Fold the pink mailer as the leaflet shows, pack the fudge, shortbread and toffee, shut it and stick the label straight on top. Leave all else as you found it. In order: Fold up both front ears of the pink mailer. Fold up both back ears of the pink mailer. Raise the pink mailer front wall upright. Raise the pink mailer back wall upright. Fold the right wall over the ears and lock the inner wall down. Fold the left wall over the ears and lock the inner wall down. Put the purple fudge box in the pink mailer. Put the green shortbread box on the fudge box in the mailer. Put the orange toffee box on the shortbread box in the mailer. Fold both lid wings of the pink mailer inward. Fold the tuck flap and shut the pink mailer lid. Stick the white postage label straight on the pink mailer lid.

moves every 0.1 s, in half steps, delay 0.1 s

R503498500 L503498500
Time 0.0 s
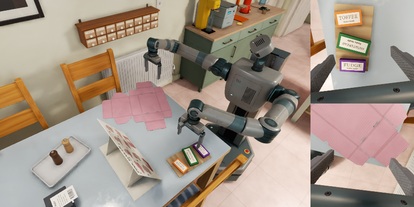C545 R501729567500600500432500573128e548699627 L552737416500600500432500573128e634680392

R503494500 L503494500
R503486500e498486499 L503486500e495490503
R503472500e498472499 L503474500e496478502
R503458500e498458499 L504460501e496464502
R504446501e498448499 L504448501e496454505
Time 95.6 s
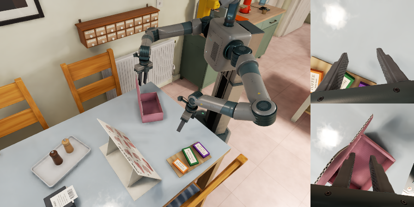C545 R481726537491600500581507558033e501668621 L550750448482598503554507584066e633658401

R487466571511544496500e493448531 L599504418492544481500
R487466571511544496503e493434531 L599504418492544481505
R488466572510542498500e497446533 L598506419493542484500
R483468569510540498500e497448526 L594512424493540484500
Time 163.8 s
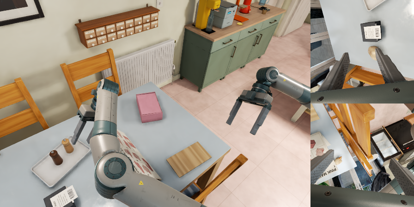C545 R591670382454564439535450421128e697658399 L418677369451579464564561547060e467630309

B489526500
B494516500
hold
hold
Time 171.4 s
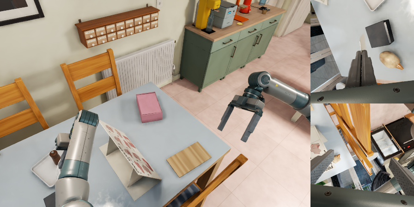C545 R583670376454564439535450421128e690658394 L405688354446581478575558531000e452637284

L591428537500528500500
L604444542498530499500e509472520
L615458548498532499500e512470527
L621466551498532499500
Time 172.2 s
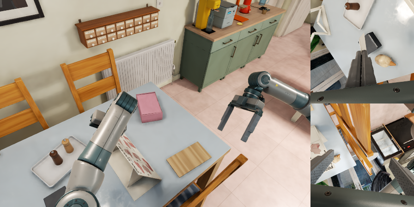C545 R583670376454564439535450421128e690658394 L441671370442581499581558502000e456626291

L628470551500534497500e532446549
L630470552500534497500e537444553
L628472554500534497500e542442554
L622472549500532500500e542448554
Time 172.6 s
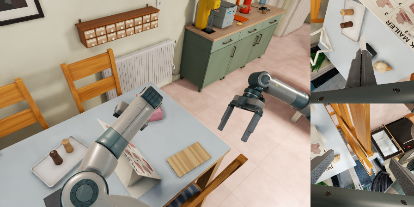C545 R583670376454564439535450421128e690658394 L463667379443581510580558485000e462616299

L588480534500524500500e530466539
hold
hold
L502498497
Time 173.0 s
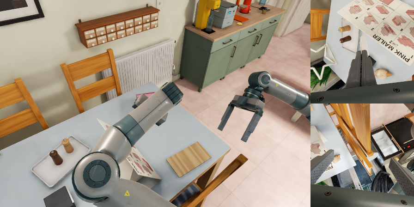C545 R584670376454564439535450421128e690658394 L476664385444581517577558475000e466612303

hold
hold
B501497500
B502489500
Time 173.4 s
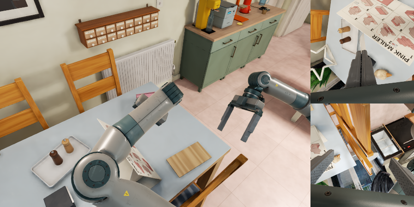C545 R583670376454564439535450421128e691658395 L476664385445582517578558475000e466612303

B504478499
B506466499
B509455498
B511445498
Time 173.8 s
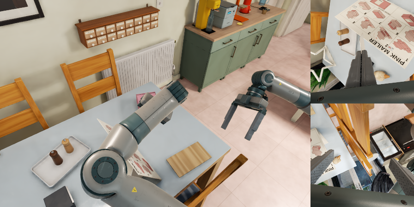C545 R593670380454564439535450421128e704658399 L486664389445582517578558475000e478612309

B512439498
L501498498 B512436498
B512435498
B512435498
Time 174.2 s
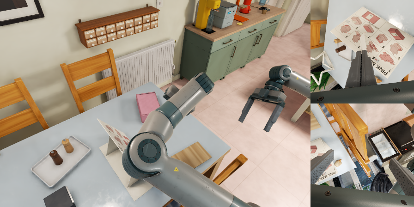C545 R619670392453564439535450421128e729658410 L512664401445582518577558474000e503612321

B512437498
B511443498
B510450498
B508460498
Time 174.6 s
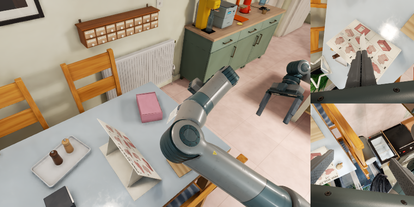C545 R643670402453564439534450421128e752658419 L536664412445581518577558474000e526612331

B505470499
B503482499
B502492500
L494500495501500498500 B506495503
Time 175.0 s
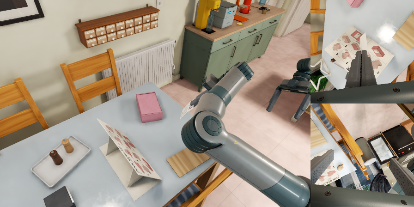C545 R655670407452564440534450420128e761658423 L548664417445581518577558474000e535612335

B513489507
B523479511
L511498509 B531470515
B538464518
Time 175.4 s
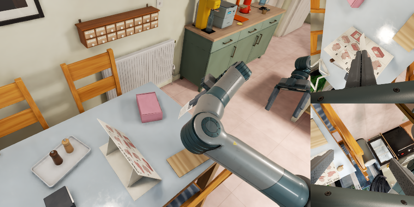C545 R654670412454564439536450421128e763658435 L546664420445582517578557476000e539612341

B544459520
B548456522
B549455524
B549455525
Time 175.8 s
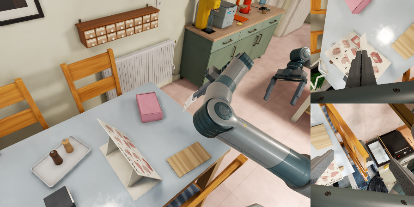C545 R661670433458564436540450423128e766658462 L553664435444582514579558480000e549612354

B549456524
B546458522
B541462520
B535467517
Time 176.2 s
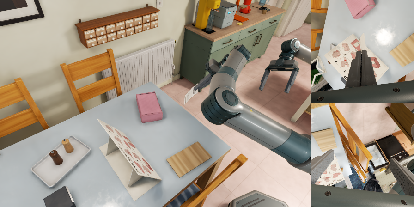C545 R664670455462564433546450427128e768658490 L557664449443582510580558486000e558612367

B529474514
B520482510
B511490505
B504494504
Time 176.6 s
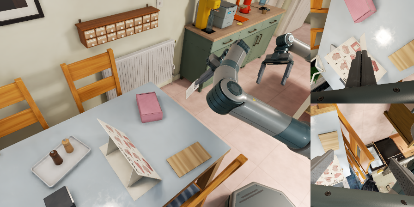C545 R666670467465564431548450428128e768658503 L559664457443582507581558489000e562612373

B505492511
B509483524
B516472537
B522463549
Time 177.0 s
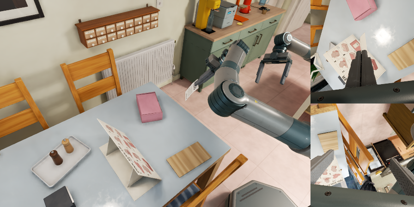C545 R663669466468564430552450430128e763658511 L556664452443582505582557493000e566612370

B527456559
B531451567
B533447574
B535445578
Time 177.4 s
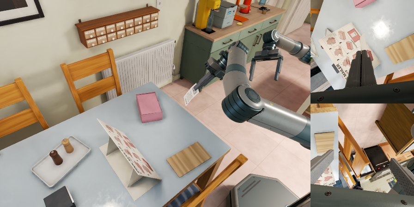C545 R657670475481564425563450441128e746658536 L555664442442582494581558507000e579612360

B536444579
B535445577
B533447573
B530452567
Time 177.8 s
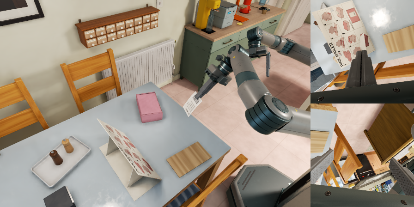C545 R647670481498564423575450457128e719658560 L555664425445582482578558526000e596612351

B526458559
B521466548
B515474536
B510483523
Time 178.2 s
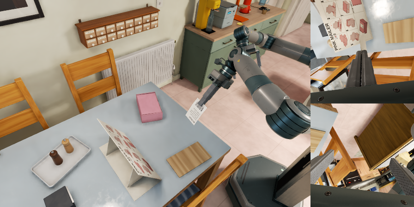C545 R639670484511564424581450469128e700658573 L557664414449582473572558538000e609612347

B504492511
B504494509
B507488517
B514478531
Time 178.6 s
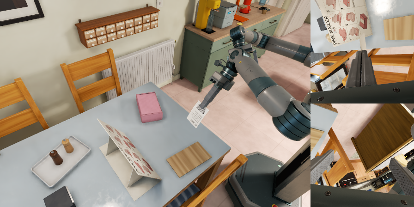C545 R637670483514564424582450473128e694658575 L558664410450582471571558541000e612612347

B521470544
B527462555
B532456564
B535452571
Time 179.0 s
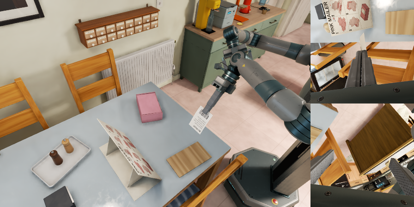C545 R628670484524564427585450484128e670658583 L560664401455582465565558550000e623612346

B537450576
B538448579
B539448579
B538450576
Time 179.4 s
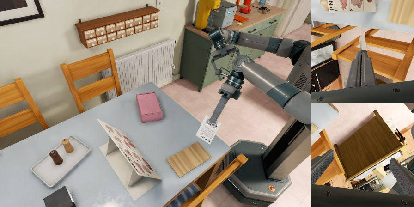C545 R615670482540564434586450503128e633658588 L567664386464582455552558563000e642612346

B535454570
B530458563
B525464554
B520471544
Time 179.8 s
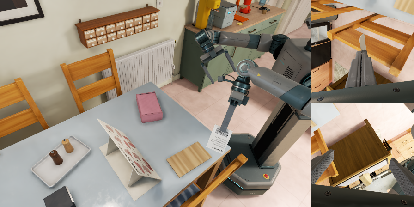C545 R603670479552564443584450521128e602658586 L575664375473582449538558572000e656612349

B514479531
B508488518
B504495506
B508495500
